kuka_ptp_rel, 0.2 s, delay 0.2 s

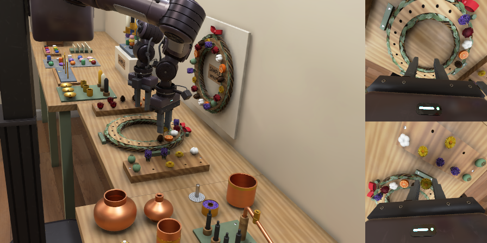R joints 77 48 -112 115 -63 -22 29, 348 -182 115, 0 0 -100, -82 -57 0, 30. L joints 76 16 -109 105 -71 -20 30, 329 14 123, 0 -1 -100, 52 -85 1, 38. Torso joints 856. Base. Camera -73 -1307 664, 37 84 -40, 93 -37 7

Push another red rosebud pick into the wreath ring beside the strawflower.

R: PTP_REL {A1 -2.03, A2 -4.68, A3 -1.27, A4 -2.68, A5 1.62, A6 -1.48, A7 -4.87}
R: GRIP(0.0)
L: PTP_REL {A1 -0.45, A2 10.16, A3 -1.25, A4 6.33, A5 1.73, A6 -3.03, A7 2.34}
